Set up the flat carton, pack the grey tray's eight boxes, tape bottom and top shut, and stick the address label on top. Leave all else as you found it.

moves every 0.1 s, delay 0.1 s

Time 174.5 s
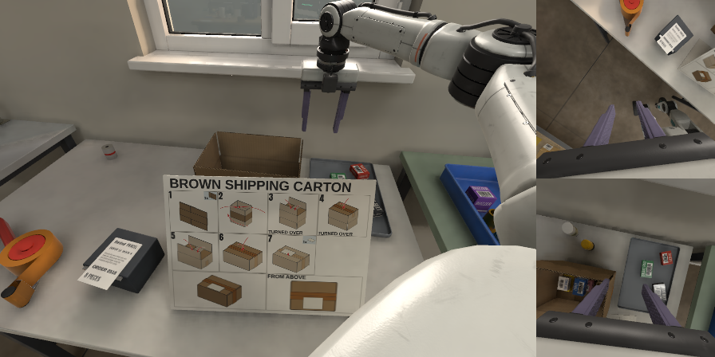C540 R545590402501599512599500490075e578524328 L396560244500600500578500562049e379521176 E462540

R538550510503499499500
R534553509503499500500
R529554508503499500500
R524551507503499500500e505515497
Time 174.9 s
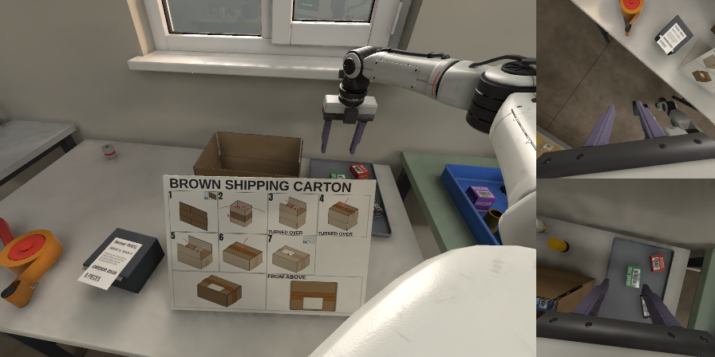C540 R559614406501599516600500492075e585533326 L396560244500600500578500562049e379521176 E462540

R516538505502499500500e501510500
R509524503e499507499
R503511501
R500503500501500500500
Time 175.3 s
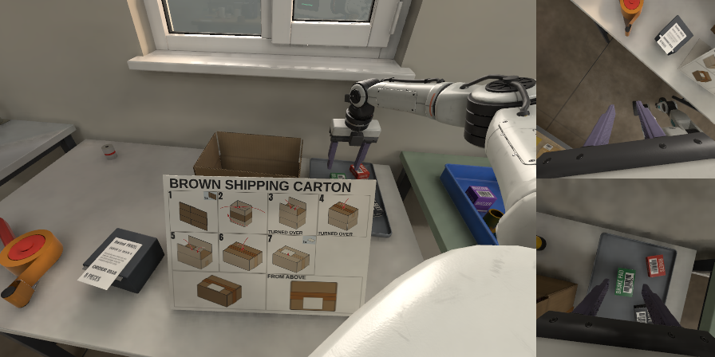C540 R562623407501599517600500493075e584537326 L396561244500600500578500562049e379521176 E462540

hold
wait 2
R500500500
R500503500
R500510500
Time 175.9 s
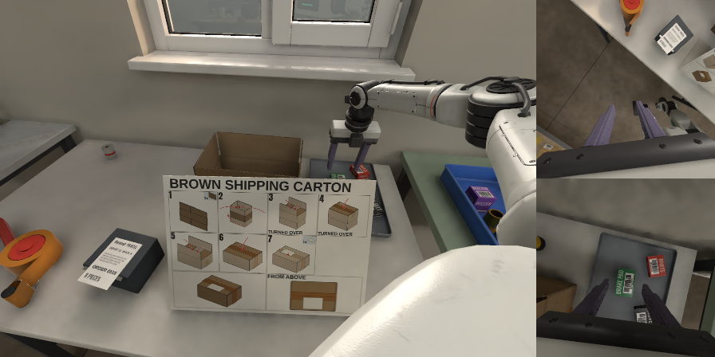C540 R562623407501598518600500493075e585537326 L396561244500600500578500562049e379521176 E462540

R499518500
R499526500
R500528501
R500524500
